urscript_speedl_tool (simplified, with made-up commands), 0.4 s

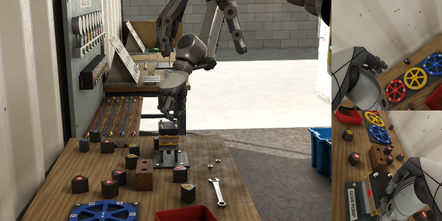R 20 370 1325, 0 100 1, -63 1 -78, 10, tips 17 32 122, 18 69 124, 7 47 79, -11 44 71. L 60 83 731, 0 100 0, 100 0 2, 104, tips 9 10 133, 25 -112 135, 6 -113 135, -11 -113 131. Base. Camera 1349, 0 25 97, 100 2 0

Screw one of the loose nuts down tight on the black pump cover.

right: speedl(in_tool([0.004, 0.003, -0.001, 0.00, 0.00, -2.14]), a=5)
right: rq_move(231)
right: set_thumb([0.000, 0.000, 0.000])
right: set_index([0.000, 0.000, 0.000])
right: set_middle([0.000, 0.000, 0.000])
right: set_ring([0.000, 0.000, 0.000])
left: speedl(in_tool([-0.002, -0.001, 0.001, 0.00, 0.00, 0.00]), a=5)
left: rq_move(0)
left: set_thumb([0.000, 0.000, 0.000])
left: set_index([0.000, 0.000, 0.000])
left: set_middle([0.000, 0.000, 0.000])
left: set_ring([0.000, 0.000, 0.000])
set_base([0.000, 0.000, 0.000])
